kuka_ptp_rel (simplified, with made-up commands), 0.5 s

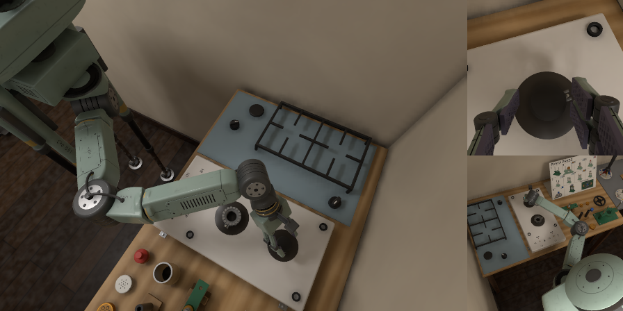R joints 53 96 -81 87 -112 81 58, 903 -148 95, 50 -22 -84, -40 -91 0, 54. Torso joints 604. Base. Camera 835 -303 835, -19 41 -89, 92 39 -2

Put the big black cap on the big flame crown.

PTP_REL {A1 0.06, A2 1.29, A3 1.52, A4 13.80, A5 1.20, A6 3.53, A7 7.59}
GRIP(78.9)
